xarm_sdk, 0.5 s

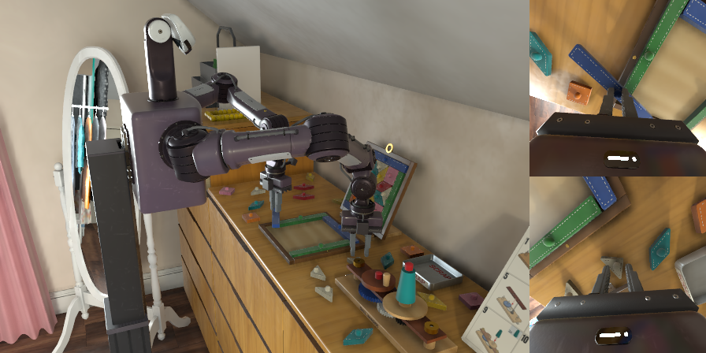R 547 -205 1074, 0 0 -100, 88 -47 0, 28. L 423 132 1097, 0 1 -100, 33 -94 -1, 14. Base. Camera -130 -1228 1759, 33 88 -35, 93 -36 -2
right.set_servo_cartesian([546.7, -204.8, 1074.3, -179.9, 0.0, 62.2])
right.set_gripper_position(216)
left.set_servo_cartesian([422.7, 131.7, 1097.1, -179.6, -0.4, 19.3])
left.set_gripper_position(104)
base.move(0.0, 0.0, 0.0)

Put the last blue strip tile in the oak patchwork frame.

right.set_servo_cartesian([546.2, -205.6, 1074.4, -179.9, 0.0, 62.2])
left.set_servo_cartesian([393.5, 28.3, 1093.2, -179.9, -0.7, 39.1])
left.set_gripper_position(3)
base.move(0.0, 0.1, 0.0)
